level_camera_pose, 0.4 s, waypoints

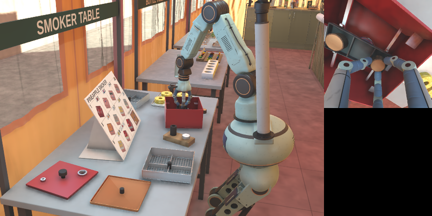R 135 700 1836, 0 100 0, -3 0 100, 32, tips 0 -24 146, 21 12 146, -21 12 146. Base. Camera 785, 1 37 93, 100 -2 0
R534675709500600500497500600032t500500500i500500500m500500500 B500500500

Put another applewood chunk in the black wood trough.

R534676709500600500497500600017t500509496i490495495m510493495
